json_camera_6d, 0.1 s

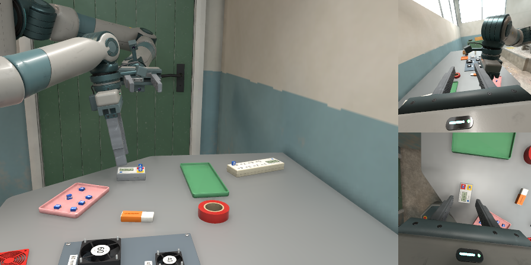R -191 56 834, 13 95 29, 17 26 -95, 69. L -139 -119 876, 28 35 -89, -96 3 -29, 60. Camera 332, 4 -97 -25
{"right": {"position": [-0.191, 0.056, 0.834], "rotation": [0.977, -0.171, 0.124, 0.167, 0.263, -0.950], "gripper": 0.069}, "left": {"position": [-0.139, -0.119, 0.876], "rotation": [0.074, -0.935, -0.346, -0.957, 0.031, -0.289], "gripper": 0.060}}

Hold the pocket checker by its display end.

{"right": {"position": [-0.189, 0.006, 0.821], "rotation": [0.978, -0.168, 0.125, 0.167, 0.264, -0.950], "gripper": 0.069}, "left": {"position": [-0.134, -0.140, 0.869], "rotation": [0.071, -0.936, -0.346, -0.957, 0.033, -0.288], "gripper": 0.060}}
